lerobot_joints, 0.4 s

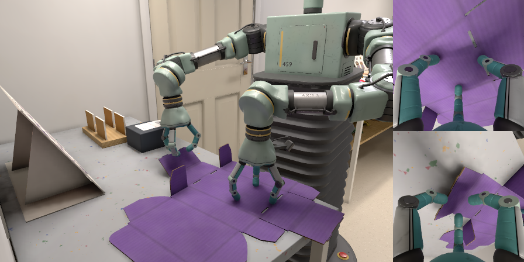R joints 70 37 -74 92 112 -106 -4, 532 -183 49, 1 14 -99, 1 99 14, 42, tips 0 -31 134, 24 14 133, -24 14 132. L joints 71 21 -81 83 107 -109 4, 540 91 18, 0 -1 -100, 2 100 -1, 83, tips 0 50 147, 43 -24 147, -42 -25 147. Torso joints 369. Base. Camera 1122 420 416, -70 -63 -33, -66 75 -3
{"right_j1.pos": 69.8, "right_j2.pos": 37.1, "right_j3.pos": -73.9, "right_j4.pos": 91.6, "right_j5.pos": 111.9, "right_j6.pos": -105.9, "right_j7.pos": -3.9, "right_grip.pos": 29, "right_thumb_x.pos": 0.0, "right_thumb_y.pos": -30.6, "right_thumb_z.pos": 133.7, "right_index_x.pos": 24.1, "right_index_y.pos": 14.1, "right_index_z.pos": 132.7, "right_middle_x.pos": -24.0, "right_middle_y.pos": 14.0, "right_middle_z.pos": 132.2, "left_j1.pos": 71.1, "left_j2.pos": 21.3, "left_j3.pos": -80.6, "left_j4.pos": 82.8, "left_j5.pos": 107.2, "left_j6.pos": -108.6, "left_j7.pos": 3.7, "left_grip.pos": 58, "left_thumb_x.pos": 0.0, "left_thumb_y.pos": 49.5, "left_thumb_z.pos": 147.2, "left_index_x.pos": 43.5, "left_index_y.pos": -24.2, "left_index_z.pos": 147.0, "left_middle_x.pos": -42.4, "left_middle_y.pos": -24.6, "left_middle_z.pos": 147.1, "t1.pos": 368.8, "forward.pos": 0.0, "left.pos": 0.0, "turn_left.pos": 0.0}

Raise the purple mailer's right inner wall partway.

{"right_j1.pos": 72.4, "right_j2.pos": 36.7, "right_j3.pos": -74.5, "right_j4.pos": 92.2, "right_j5.pos": 114.9, "right_j6.pos": -107.3, "right_j7.pos": -1.9, "right_grip.pos": 26, "right_thumb_x.pos": 0.0, "right_thumb_y.pos": -22.6, "right_thumb_z.pos": 130.7, "right_index_x.pos": 24.6, "right_index_y.pos": 13.8, "right_index_z.pos": 132.2, "right_middle_x.pos": -23.3, "right_middle_y.pos": 13.5, "right_middle_z.pos": 132.4, "left_j1.pos": 70.0, "left_j2.pos": 20.8, "left_j3.pos": -81.1, "left_j4.pos": 82.3, "left_j5.pos": 105.4, "left_j6.pos": -107.9, "left_j7.pos": 3.6, "left_grip.pos": 63, "left_thumb_x.pos": 0.0, "left_thumb_y.pos": 49.8, "left_thumb_z.pos": 147.5, "left_index_x.pos": 44.7, "left_index_y.pos": -31.1, "left_index_z.pos": 148.6, "left_middle_x.pos": -45.4, "left_middle_y.pos": -27.6, "left_middle_z.pos": 147.1, "t1.pos": 368.2, "forward.pos": 0.0, "left.pos": 0.0, "turn_left.pos": 0.0}
